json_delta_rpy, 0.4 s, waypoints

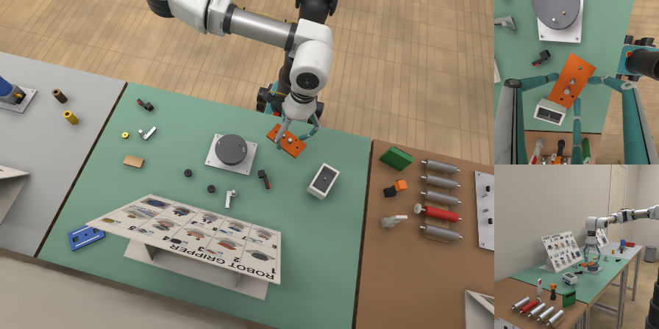R 487 32 118, 0 1 -100, -91 42 0, 61, tips 0 -47 199, 26 17 199, -27 17 199. Base. Camera 924 12 875, -38 -9 -92, -29 96 2

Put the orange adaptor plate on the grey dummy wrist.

{"arm": {"position": {"x": 41.8, "y": -155.2, "z": -6.9}, "rotation": {"roll": -0.7, "pitch": 0.0, "yaw": 24.4}, "grip": 0.26, "thumb": {"thumb_x": 0.0, "thumb_y": 15.4, "thumb_z": -1.2}, "index": {"index_x": -1.0, "index_y": -11.0, "index_z": -2.0}, "middle": {"middle_x": 1.0, "middle_y": -11.0, "middle_z": -2.0}}, "base": {"forward": 0.1, "left": -0.1, "turn_left": 0.0}}
